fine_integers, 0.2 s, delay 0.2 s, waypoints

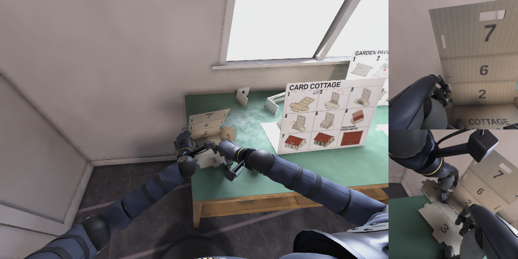R 448 -180 4, 19 12 -98, 89 39 22, 29, tips 17 15 107, 16 76 107, 6 44 75, -10 40 66, -21 39 60. L 560 -87 13, 48 -43 -76, -86 -38 -33, 36, tips 18 -11 109, 15 -80 110, 6 -44 75, -10 -40 66, -22 -39 59. Base. Head -10 49. Camera 125 -14 590, 65 -12 -75, -18 -98 0
44750,-18024,440,16578,25407,3068,2923,1653,1549,10715,1617,7576,10748,613,4368,7484,-990,4033,6649,-2093,3919,5958,56028,-8669,1334,23280,-17047,10525,3568,1798,-1110,10945,1531,-7990,10982,618,-4365,7451,-972,-4021,6582,-2157,-3904,5945,0,0,0,-1772,8499

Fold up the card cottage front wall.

45475,-17890,1783,16537,25322,3227,2669,1591,1909,10596,1602,7579,10741,614,4351,7519,-980,3968,6595,-2053,3923,5958,55918,-8697,614,23292,-17206,10453,4146,1363,-452,10843,1503,-7981,10984,614,-4340,7445,-976,-4043,6659,-2157,-3906,6006,15,0,8,-1766,8500
